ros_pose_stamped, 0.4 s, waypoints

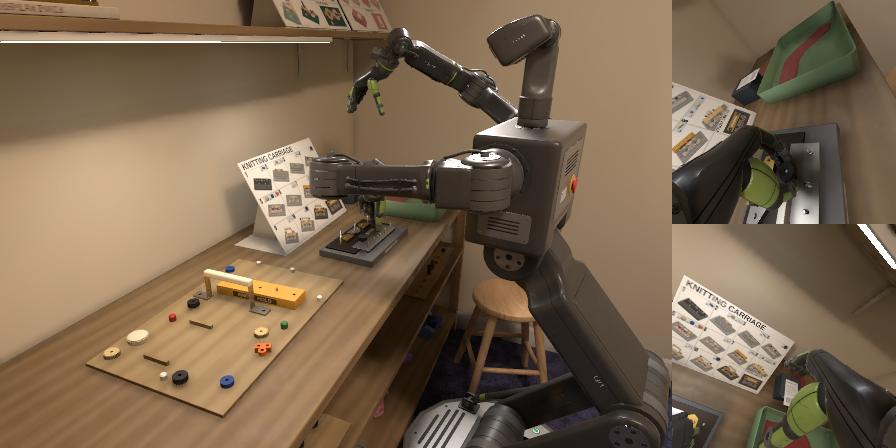R 563 -178 385, 0 0 -100, 100 0 0, 96, tips 15 -12 123, 21 106 124, 4 106 125, -13 107 122, -28 104 102. L 460 -90 52, 0 0 -100, -65 76 0, 24, tips 16 -27 124, 24 -66 125, 6 -67 125, -9 -40 57, -22 -41 51. Base. Camera -219 1031 574, 56 -74 -37, -80 -59 -1
right_pose: {position: {x: 0.5626, y: -0.1784, z: 0.3848}, orientation: {x: -0.707, y: -0.707, z: 0.000, w: 0.001}}
right_gripper: {position: 0.0960}
right_thumb: {thumb_x: 0.0150, thumb_y: -0.0120, thumb_z: 0.1231}
right_index: {index_x: 0.0211, index_y: 0.1056, index_z: 0.1242}
right_middle: {middle_x: 0.0040, middle_y: 0.1063, middle_z: 0.1253}
right_ring: {ring_x: -0.0125, ring_y: 0.1067, ring_z: 0.1216}
right_little: {little_x: -0.0281, little_y: 0.1044, little_z: 0.1022}
left_pose: {position: {x: 0.4600, y: -0.0897, z: 0.0523}, orientation: {x: 0.348, y: -0.937, z: 0.002, w: 0.001}}
left_gripper: {position: 0.0244}
left_thumb: {thumb_x: 0.0163, thumb_y: -0.0270, thumb_z: 0.1243}
left_index: {index_x: 0.0237, index_y: -0.0661, index_z: 0.1248}
left_middle: {middle_x: 0.0063, middle_y: -0.0667, middle_z: 0.1249}
left_ring: {ring_x: -0.0092, ring_y: -0.0405, ring_z: 0.0567}
left_little: {little_x: -0.0220, little_y: -0.0408, little_z: 0.0514}
base: {forward: 0.0000, left: 0.0000, turn_left: 0.000}

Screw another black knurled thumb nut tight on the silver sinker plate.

right_pose: {position: {x: 0.5627, y: -0.1781, z: 0.3847}, orientation: {x: -0.707, y: -0.707, z: 0.000, w: 0.001}}
right_thumb: {thumb_x: 0.0149, thumb_y: -0.0120, thumb_z: 0.1231}
left_pose: {position: {x: 0.4599, y: -0.0903, z: 0.0530}, orientation: {x: 0.462, y: -0.887, z: -0.003, w: 0.000}}
left_gripper: {position: 0.0283}
left_thumb: {thumb_x: 0.0157, thumb_y: -0.0248, thumb_z: 0.1243}
left_index: {index_x: 0.0237, index_y: -0.0680, index_z: 0.1249}
left_middle: {middle_x: 0.0063, middle_y: -0.0687, middle_z: 0.1250}
left_ring: {ring_x: -0.0101, ring_y: -0.0403, ring_z: 0.0623}
left_little: {little_x: -0.0209, little_y: -0.0402, little_z: 0.0545}
